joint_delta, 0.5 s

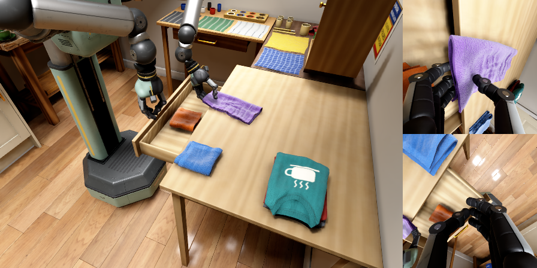R joints 124 42 -125 116 -69 17 -66, 482 -234 942, -1 0 -100, -71 -71 0, 0, tips 0 -8 144, 23 3 146, 0 6 148, -23 2 146. L joints 89 30 -111 111 -54 -46 -23, 595 88 826, 64 -7 -77, 76 -7 64, 19, tips 0 14 144, 23 -39 147, 0 -23 146, -23 -16 146. Torso joints 684. Base. Camera 905 -811 1508, -27 66 -70, 92 38 1

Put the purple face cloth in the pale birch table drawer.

Rt500502500i500500500m500496498r500500500 L495500498506500492503487t500498501i500519499m500512500r500505500 B500500500
